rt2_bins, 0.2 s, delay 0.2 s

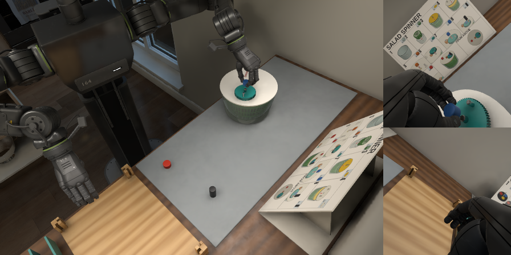R 514 -189 195, 0 0 -100, 100 0 0, 59, tips 13 3 105, 18 75 106, 3 75 105, -10 76 102, -24 78 91. L 443 388 188, 0 0 -100, -98 -19 0, 13, tips 13 -27 104, 20 -52 105, 6 -52 105, -9 -35 47, -18 -35 43. Base. Camera 968 -89 804, -58 28 -77, 53 84 -10

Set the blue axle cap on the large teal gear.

0 128 128 128 128 128 128 67 128 128 128 128 128 128 128 128 128 128 128 128 128 128 128 127 129 120 128 128 128 255 128 128 128 128 128 128 128 128 128 128 128 128 128 128 128 128 128 128
